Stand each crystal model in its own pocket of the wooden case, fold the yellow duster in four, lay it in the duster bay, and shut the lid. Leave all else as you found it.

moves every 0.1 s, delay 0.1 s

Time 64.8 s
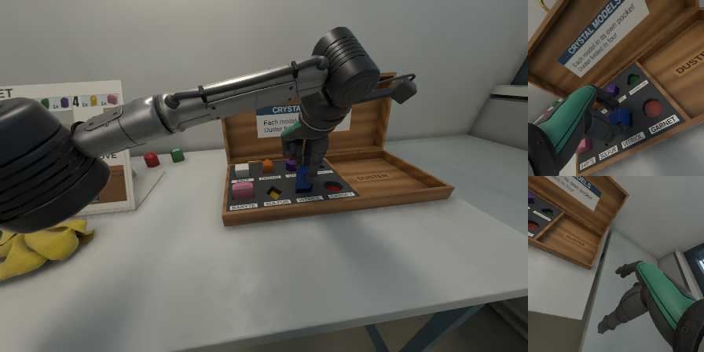C531 R612526297500600500510500600096t515488623i523606624m506606625r490540566l479539560e625536215 L521555336500600500513500401021t515471624i523435625m506435625r490458556l478458551e443522287 E506505

hold
L500500499
L500502499t500482494r500499500
L500504499500499500500
L500504499
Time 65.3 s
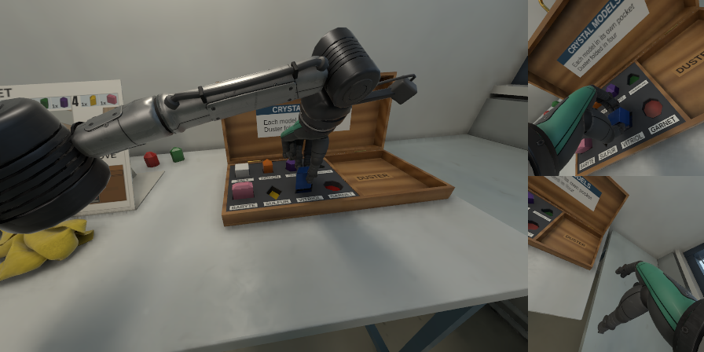C531 R612526297500600500510500600096t515488623i523606624m506606625r490540566l479539560e625536215 L521556336500600500513500401021t515471624i523435625m506435625r490457556l478458551e443522287 E506505

L500504499
L500504499
L500504499
L500504500
L499504500
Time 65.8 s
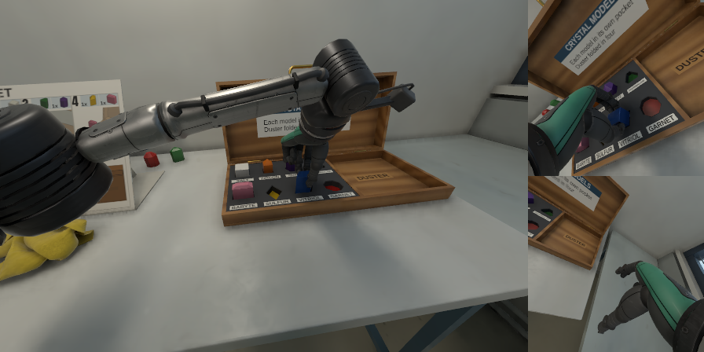C531 R612526297500600500510500600096t515488623i523606624m506606625r490540566l479539560e625536215 L521558336500600500514500401021t514471624i523435625m506435625r490457556l478458551e443523287 E506505

L499504500
L500504500
L500504500
L500503499
hold
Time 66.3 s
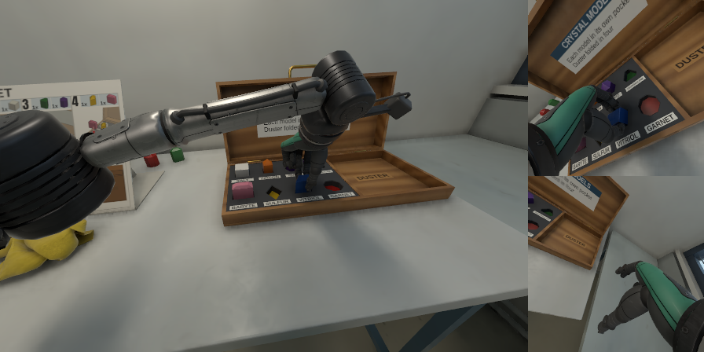C531 R612526297500600500510500600096t515488623i523606624m506606625r490540566l479539560e625536215 L521561336500600500514500401021t514471624i523435625m506435625r490457556l478458551e443524287 E506505

hold
Lt501486496i499507498m500507497
Lt500495499i500503499m500502499
Lt500501500i500499500m500499500
Lt500501500i500499500m500499500
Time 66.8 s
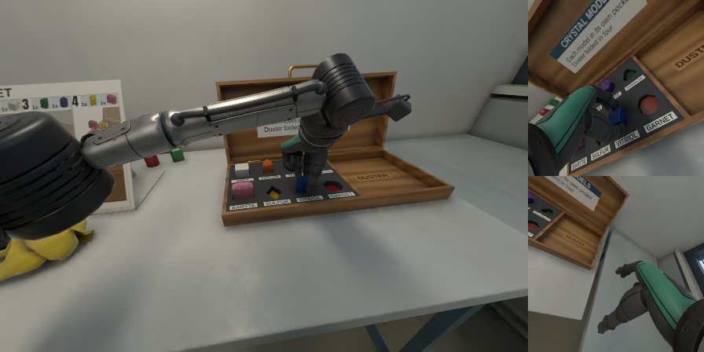C531 R612526297500600500510500600096t515488623i523606624m506606625r490540566l479539560e625536215 L521561336500600500514500401023t515472624i523434625m506434625r490457556l478458551e443524287 E506505

Lt500502500i500498500m500498500
Lt500502500i500498500m500498500
Lt500505500i500495500m500496500r500501501l500501501
Lm500496500r500500503
Lr500501504l500501504
Lr500501503l501501503
Li500499500r500503504l501501506
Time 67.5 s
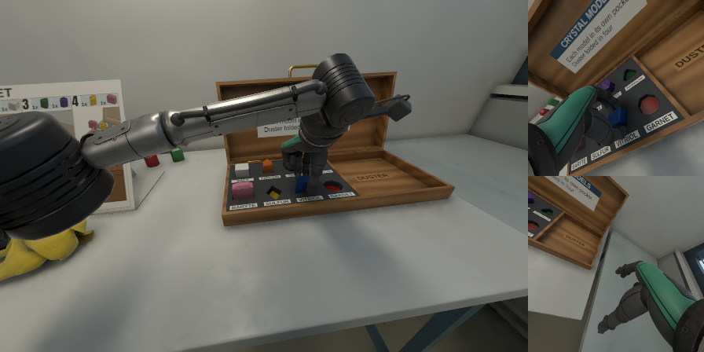C531 R612526297500600500510500600096t515488623i523606624m506606625r490540566l479539560e625536215 L521561336500600500514500401034t514478624i523429625m506428625r490458559l478460553e443524287 E506505

Lr500502504
Ll500501504
Lt501501500r500500502l500500502
Lr500500502
L500498500
L500496500
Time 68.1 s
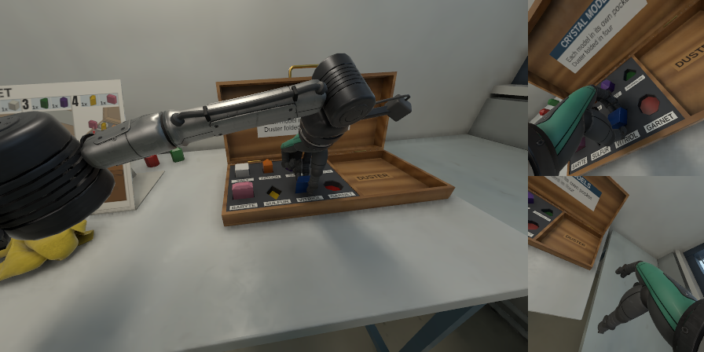C531 R612526297500600500510500600096t515488623i523606624m506606625r490540566l479539560e625536215 L521561336500600500514500401036t515479624i523428625m506428625r490460565l478461559e443524287 E506505

L500488500
L500479500
L500470499
L500466499e506484495
L499471500e505484495
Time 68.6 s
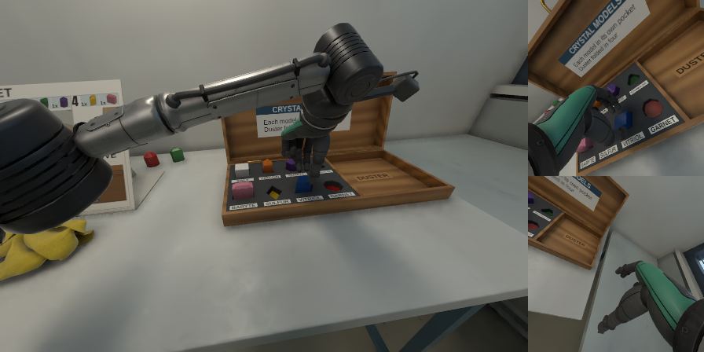C531 R612526297500600500510500600096t515488623i523606624m506606625r490540566l479539560e625536215 L521550336500600500514500401036t515479624i523428625m506428625r490460565l478461559e445519286 E506505

L499481499
L500492500
hold
hold
hold
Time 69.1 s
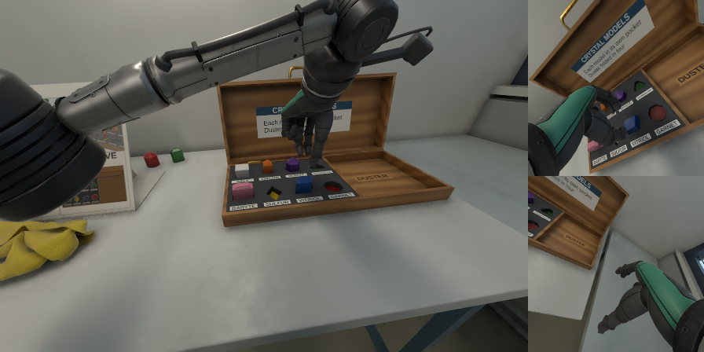C531 R612526297500600500510500600096t515488623i523606624m506606625r490540566l479539560e625537215 L521544336500600500514500401036t515479624i523428625m506428625r490460565l478461559e446517285 E506505

B502497500
B508488500
B516476500
B523466500
B526461500
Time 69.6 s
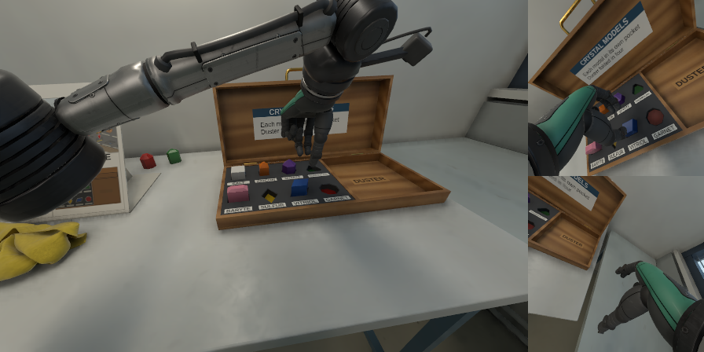C531 R612525297501600500510500600096t515488623i523606624m506606625r490540566l479539560e626537216 L521543336500600501514500401036t515479624i523428625m506428625r490460565l478461559e447517286 E506505

B526460500
B524465500
B518473500
B510484500
hold
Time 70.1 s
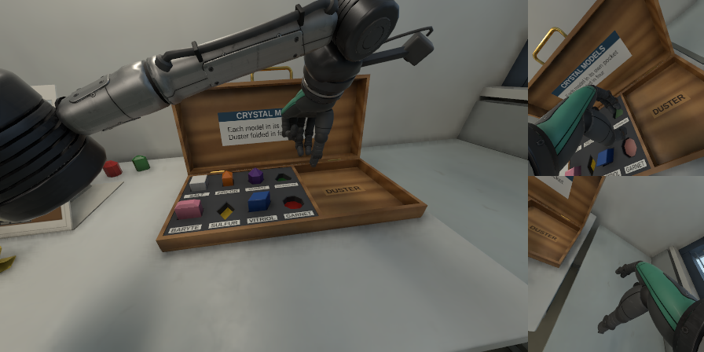C531 R612526297500600500510500600096t515488623i523606624m506606625r490540566l479539560e625536215 L521544336499600500514500401036t515479624i523428625m506428625r490460565l478461559e445517285 E506505

hold
hold
hold
hold
hold
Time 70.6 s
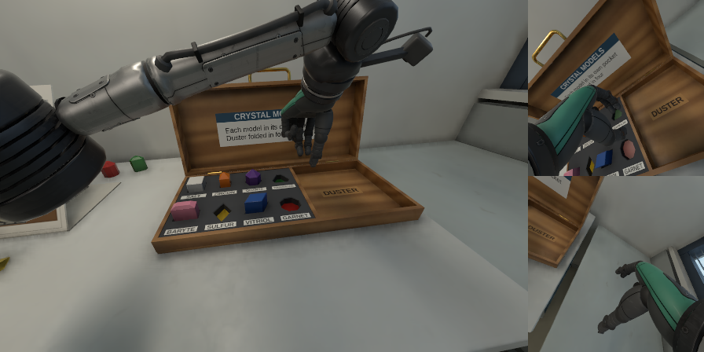C531 R612526297500600500510500600096t515488623i523606624m506606625r490540566l479539560e625537215 L521544336500600500514500401036t515479624i523428625m506428625r490460565l478461559e446517285 E506505

hold
hold
hold
hold
L490500497500501502500t500506500i500494500m500494500
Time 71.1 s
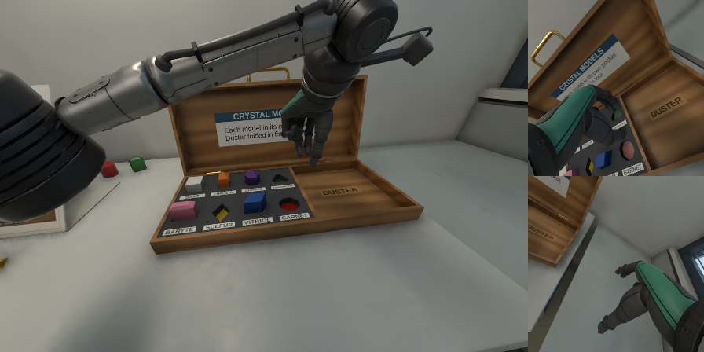C531 R612526297500600500510500600096t515488623i523606624m506606625r490540566l479539560e625537215 L521544336500600500514500401036t515479624i523428625m506428625r490460565l478461559e446517285 E506505

L478499493501503505500t500508500i500492500m500491500
L463499488501505509500
L450499484501507512500
L441499481501508515500e450489487
L437499479501509516500e446485480
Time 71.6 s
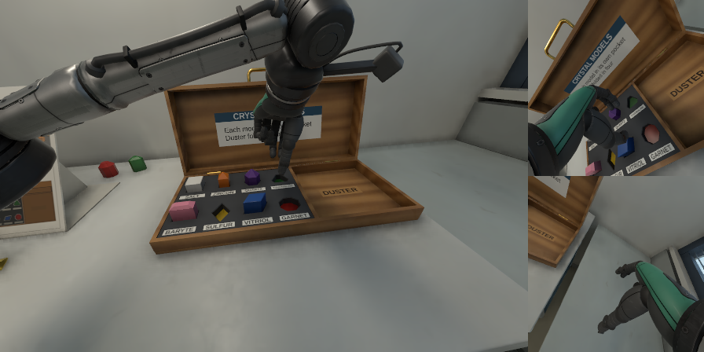C531 R612526297500600500510500600096t515488623i523606624m506606625r490540566l479539560e625537215 L499544329482598504503504400052t515486624i523420625m506419625r490460565l478461559e427515283 E506505

L436499478501509516500e449491478
L436501479500509516500e448502477
L436500480500508516500e451505474
L436500479501508516500e451508469
L436501479501509516500e452512464
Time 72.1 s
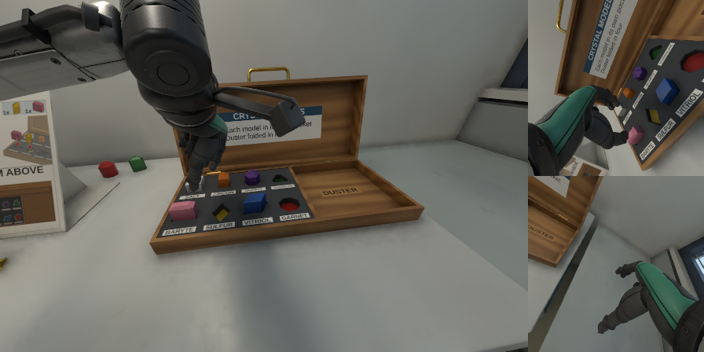C531 R612526297500600500510500600096t515488623i523606624m506606625r490540566l479539560e625536215 L463543318456589512484506401052t515487624i523420625m506419625r490460565l478461559e399515269 E506505

L436500479500509516500
L436500480500508516500
L438501483501508515500
L443502494501507512500
L449502508500504509500
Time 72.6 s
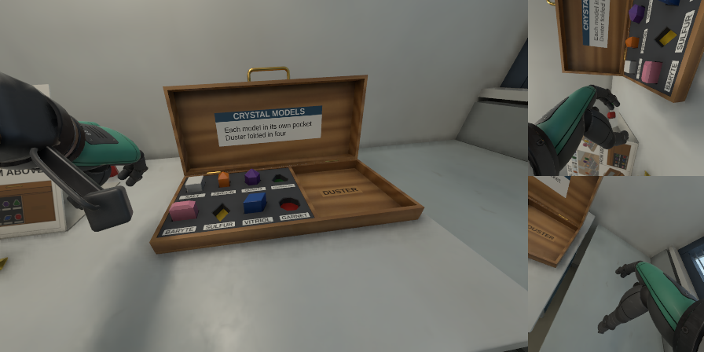C531 R612526297500600500510500600096t515488623i523606624m506606625r490540566l479539560e625537215 L429544310437574523468502405052t515487624i523420625m506419625r490460565l478461559e376529244 E506505

L457503526499502505500
L464503540
L470504546500500501500
L477505548
L485506549
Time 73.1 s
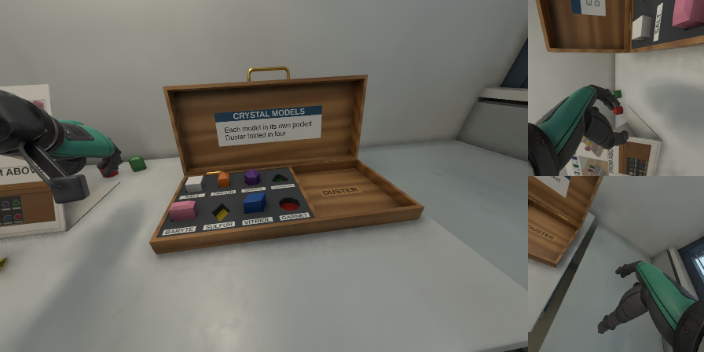C531 R612526297500600500510500600096t515488623i523606624m506606625r490540566l479539560e625537215 L409546330434571523466499406052t515487624i523420625m506419625r490460565l478461559e374534241 E506505

L490506549501501500500e510493523
L493507549e512492525
L495507549e514492526
L495508548e516494526
L494507546
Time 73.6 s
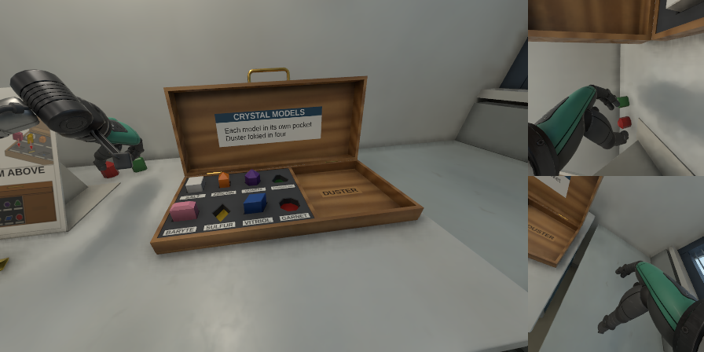C531 R612526297500600500510500600096t515488623i523606624m506606625r490540566l479539560e625537215 L404550357433571523466499406052t515487624i523420625m506419625r490460565l478461559e381530255 E506505

L493508541
L494508538
L494508536
L495507533
L497505525
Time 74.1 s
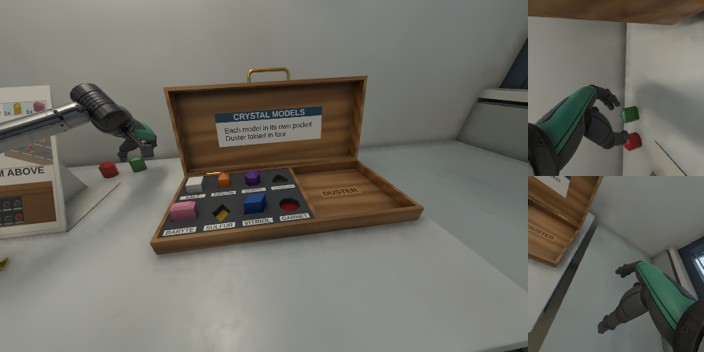C531 R612526297500600500510500600096t515488623i523606624m506606625r490540566l479539560e625537215 L399555377433571524466500406052t515487624i523420625m506419625r490460565l478461559e390530266 E506505

L499503516
L500501508
hold
hold
hold
L498502500500502500500
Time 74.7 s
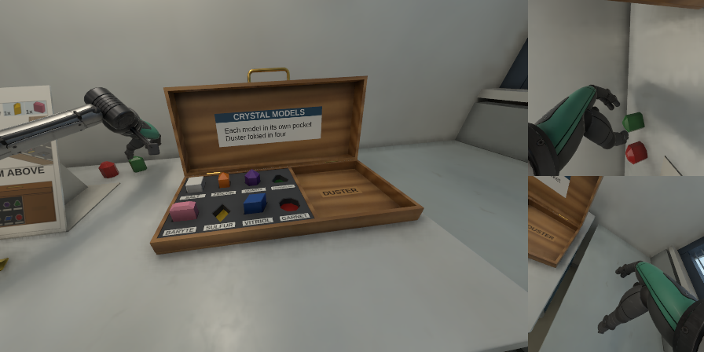C531 R612526297500600500510500600096t515488623i523606624m506606625r490540566l479539560e625537215 L399556381433571524466500406052t515487624i523420625m506419625r490460565l478461559e393531269 E506505

L495505499500505500500
L491510499499507500500
L488513500499507499500e491502490
L487514502500505499500
L487512504t500496500i500503500m500502500
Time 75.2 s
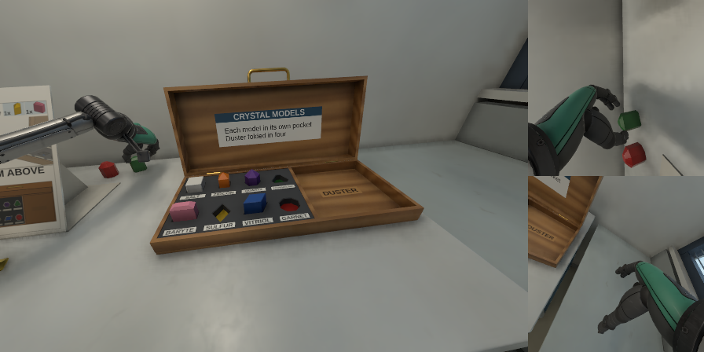C531 R612526297500600500510500600096t515488623i523606624m506606625r490540566l479539560e625537215 L395561382436571530457500410052t515487624i523420625m506419625r490460565l478461559e389532266 E506505

L490510504500501500500t500494500i500505500m500505500
L494507503
L497503501i500504500m500504500
Li500501500m500501500
L500499500t500492499i500504499m500503499r500499499l501500499
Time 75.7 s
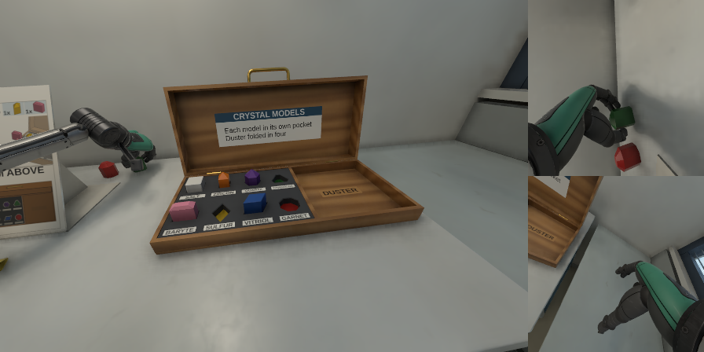C531 R612526297500600500510500600096t515488623i523606624m506606625r490540566l479539560e625537215 L391565383437571531456500410041t515481624i523425625m506424625r490460565l478461559e389534266 E506505

Lt500497500i500504500m500504500r500500501l501500500
Lt500493501i500509501m500509501r500500501
Lt500498501i500504501m500505501
Lt500493498i500501499m500500499r500499499l500500499
Lt501484496i499503498m500502498r500500497l500500497
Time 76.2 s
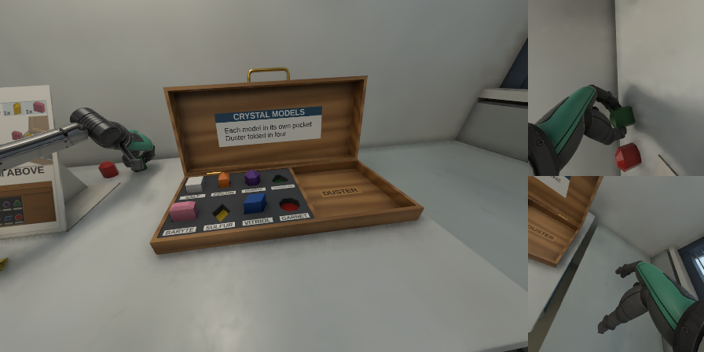C531 R612526297500600500510500600096t515488623i523606624m506606625r490540566l479539560e625537215 L391564383437571531456500410032t515478625i524430626m506430626r490460566l479461559e389534266 E506505

Lt502480494i499506498m500505497
Lt502483495i499509498m500507497r500500497
Lt502482495i499512497m500510497r500500497l501499498
Ll501499498
Lr500500497l500499498
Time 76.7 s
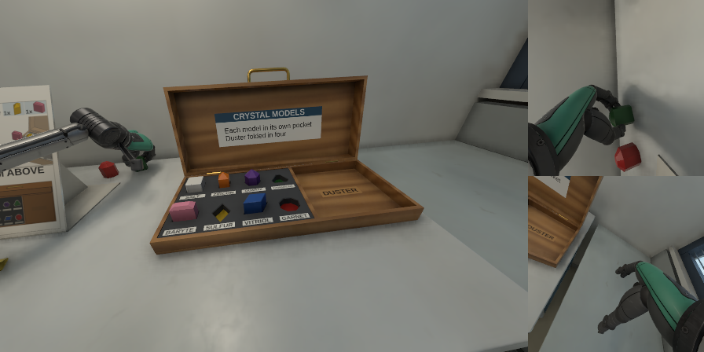C531 R612526297500600500510500600096t515488623i523606624m506606625r490540566l479539560e625537215 L391565383437571531456500410030t515474623i523429625m506429624r490460562l479460556e389534266 E506505

Ll500500498
Li499511498r500499497l500500498
L500495500
L501490499r500499498l500499498
L506483494
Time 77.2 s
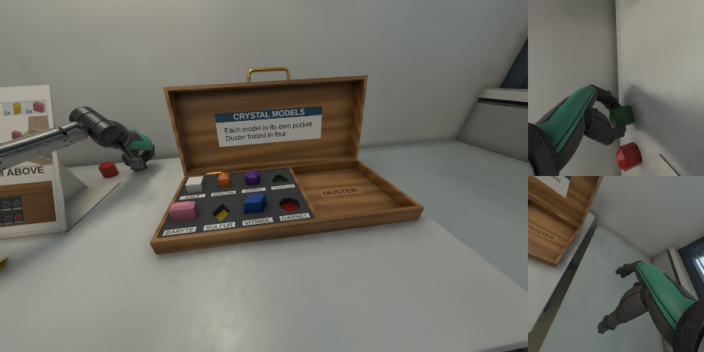C531 R612526297500600500510500600096t515488623i523606624m506606625r490540566l479539560e625537215 L391563383437571531456500410030t515474624i524429625m506429625r490459558l479459552e389533266 E506505

L511478489
L516475482r499499499
L520475474
L521479465
L519483457r500498499
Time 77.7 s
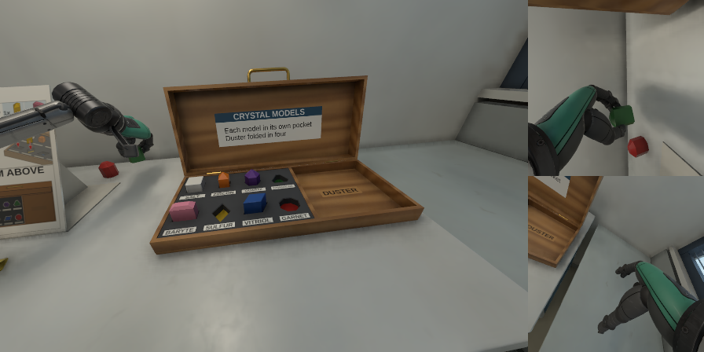C531 R612526297500600500510500600096t515488623i523606624m506606625r490540566l479539560e625537215 L400551372437571532455500411030t515474624i524429625m506429625r490458556l478459551e385531260 E506505

L516486450
L514489445e481501471
L513490441
L513492440499499500500
L516495442
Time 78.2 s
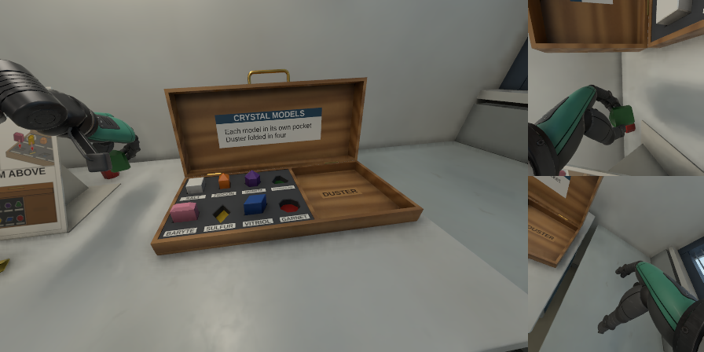C531 R612527297500600500510500600096t515488623i523606624m506606625r490540566l479539560e625537215 L408545343437571532455500411030t515474624i524429625m506429625r490457556l478459551e375533245 E506505

L521495448
L533496461
L546498474500500500500
L558499489500501500500e519479534
L564500500499503500500e527473543
